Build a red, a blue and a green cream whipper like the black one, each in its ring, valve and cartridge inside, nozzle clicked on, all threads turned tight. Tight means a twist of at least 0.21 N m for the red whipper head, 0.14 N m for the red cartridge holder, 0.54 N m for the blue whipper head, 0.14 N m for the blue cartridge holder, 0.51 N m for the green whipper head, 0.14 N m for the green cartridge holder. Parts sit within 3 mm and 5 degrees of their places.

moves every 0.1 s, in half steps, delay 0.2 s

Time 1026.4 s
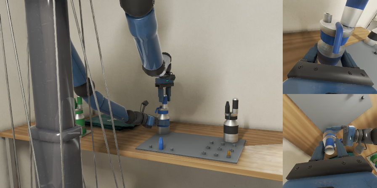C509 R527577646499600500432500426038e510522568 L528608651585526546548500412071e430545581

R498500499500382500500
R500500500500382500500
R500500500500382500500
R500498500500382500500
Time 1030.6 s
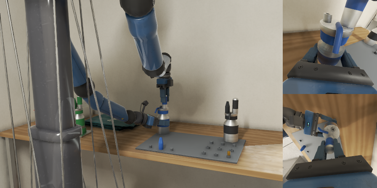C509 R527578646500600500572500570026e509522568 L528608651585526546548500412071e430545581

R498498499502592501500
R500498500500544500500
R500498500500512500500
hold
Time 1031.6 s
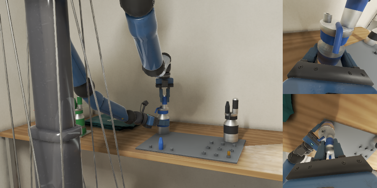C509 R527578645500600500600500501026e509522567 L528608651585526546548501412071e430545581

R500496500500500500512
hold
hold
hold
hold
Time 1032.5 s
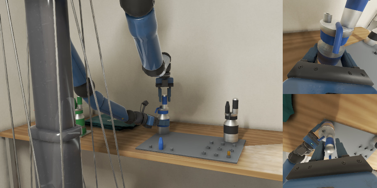C509 R527577645500600500600500503038e509522567 L528608651585526546548501412071e430545581

R500500500500396500500
R500500500500394500500
R501500498500392500500
R501500498500392500500
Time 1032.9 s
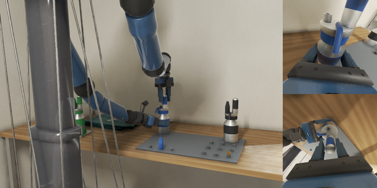C509 R527577646500600500574500568038e509522567 L528608651585526546548501412071e430545581

R500500500499394502500
R498498499499418502500
R498498499500460500500
hold
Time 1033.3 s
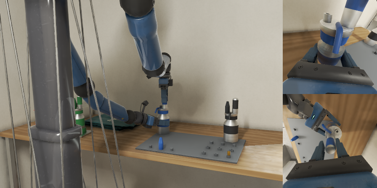C509 R527578645500600500504500600038e510522568 L528608651585526546548501412071e430545581

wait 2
R500500500500500500478
hold
R500498500
hold
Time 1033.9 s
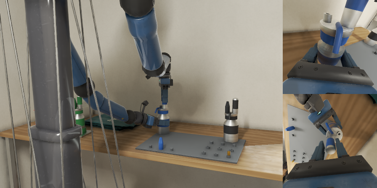C509 R527578645500600500494500600038e509522568 L528608651585526546548501412071e430545581

hold
hold
hold
hold
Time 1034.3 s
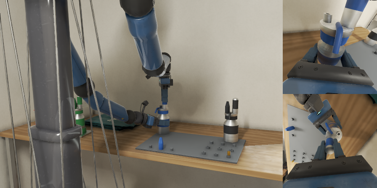C509 R527577646500600500494500600026e509522568 L528608651585526546548501412071e430545581

R500500500500526500500
R500500500500568500500
R500500500501596498500
R500500500501606498500
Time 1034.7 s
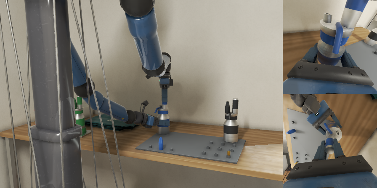C509 R527577646500600500518500598026e509522568 L528608651585526546548501412071e430545581

R500500500501596498500
R501500498501576498500
R501500498501560498500
R501500498501550498500
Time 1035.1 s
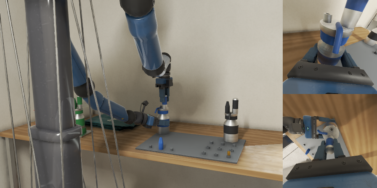C509 R527578646500600500577500564026e509522568 L528608651585526546548501412071e430545581

R500500500500544497500
R502500501500538497500
R501500498500530497500
R501500498501524498500
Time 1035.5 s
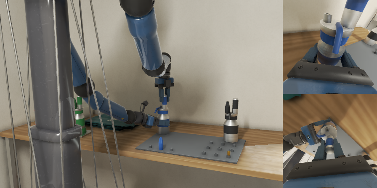C509 R527578646500600500594500535026e509522568 L528608651585526546547501412071e430545581

R501500498501516498500
R501500498498510499500
hold
hold
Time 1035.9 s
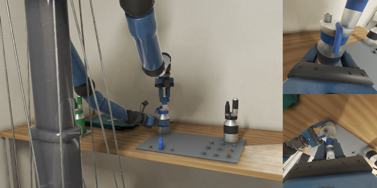C509 R527578646500600500597500526026e509522568 L528608651586526544546501411071e430545582

R500500500500506500514
hold
hold
hold
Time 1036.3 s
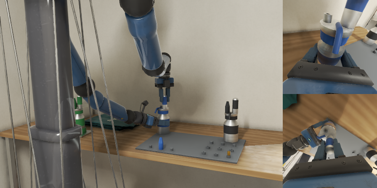C509 R527578646500600500597500525031e510522568 L528608651586526544546500411071e430545582

R500496500
R500484500
R500470500
R500452500501500498500
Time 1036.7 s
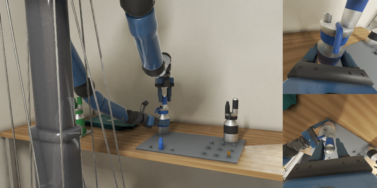C509 R527576646500600500597500524040e509522568 L528608651585526546548500412071e430545581

R505442494503500500500
R527454463506500500500
R550474427507500498500
R565500408507500495500
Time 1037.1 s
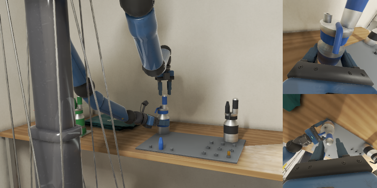C509 R529566643501600503597499523040e510525565 L528608651585526546548500412071e430545581

R570522402505500497500
R568536400
R567540402498500499500
R566542403
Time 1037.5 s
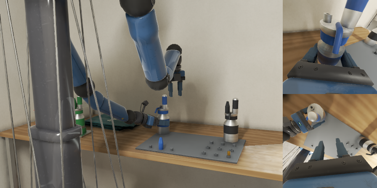C509 R544569621503600507597496523040e514538548 L528608651585526546548501412071e430545581

R564546402496500499500
R563548404494500500500
R563548406493500502500
R563550406493500502500
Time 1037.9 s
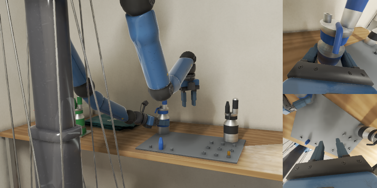C509 R557579600503600505597496524040e515545533 L528608651585526546548500412071e430545581

R560552407493500502500
R560554407496500502500
R560556409
R559558411497500500500
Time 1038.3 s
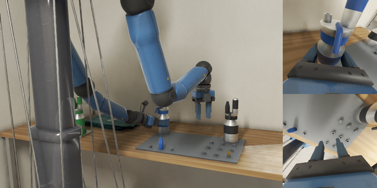C509 R571590579500600501597499524040e516548523 L528608651585526546548500412071e430545581

R559560414
R553562421
R546560432
R534552452
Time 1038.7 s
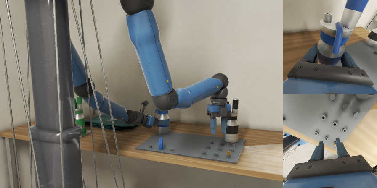C509 R584606558500600500597500524040e517549516 L528608651585526546548500412071e430545581

R521542470
R510524485
hold
hold
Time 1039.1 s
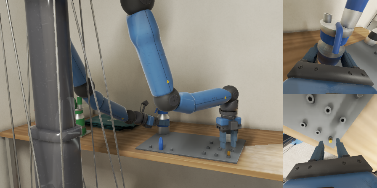C509 R588613552500600500597500524040e518549514 L528608651585526546548500412071e430545581

hold
hold
hold
R500516500502500501486
R501532498
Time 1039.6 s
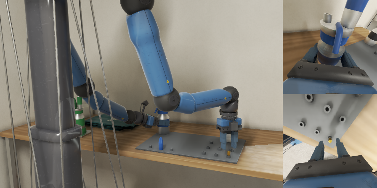C509 R588613552500600500597500524040e518549514 L528608651585526546548500412071e430545581

R501532498
R500524500
R500514500
hold
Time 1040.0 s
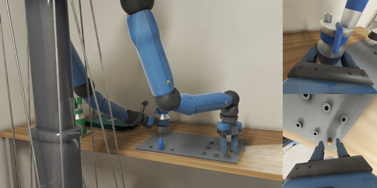C509 R589619552500600500597500524029e519549514 L528608651585526546548500412071e430545581

hold
hold
R498500499
hold
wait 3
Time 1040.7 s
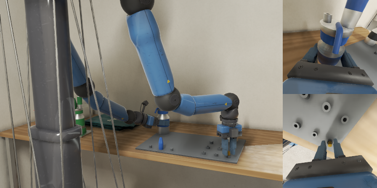C509 R588620552500600500597500524026e519549514 L528608651585526546548500412071e430545581

hold
R502500501
hold
R500500500
hold
hold
R500500500500500500480
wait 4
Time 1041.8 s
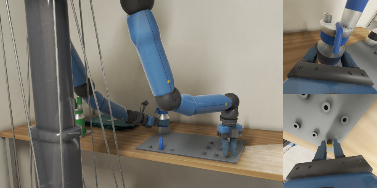C509 R589620552500600500597500524026e519549514 L528608651585526546548500412071e430545581

hold
R500498500
R500486500
R499470502
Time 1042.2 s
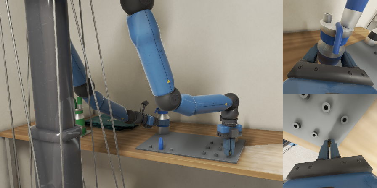C509 R589620552500600500597500524011e519549514 L528608651585526546548500412071e430545581

R492456512
R483444525
R468434549
R455430572
